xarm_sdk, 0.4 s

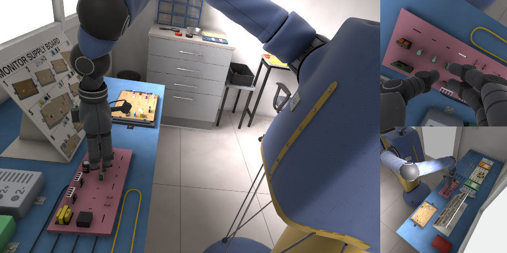R 647 113 85, -2 0 -100, -54 84 1, 13, tips 0 -18 177, 15 17 178, -15 17 178. Camera 427 577 531, 0 -84 -53, -98 -11 17
arm.set_servo_cartesian([646.6, 112.9, 84.9, 179.5, -1.3, -147.3])
arm.set_gripper_position(71)
arm.move_thumb(0.0, -18.4, 176.6)
arm.move_index(15.2, 16.9, 178.3)
arm.move_middle(-15.2, 16.6, 177.6)

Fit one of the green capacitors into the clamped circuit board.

arm.set_servo_cartesian([648.7, 124.3, 69.2, 179.2, -0.5, -152.2])
arm.set_gripper_position(68)
arm.move_thumb(0.0, -17.8, 177.1)
arm.move_index(15.2, 16.8, 178.3)
arm.move_middle(-15.2, 17.5, 178.1)
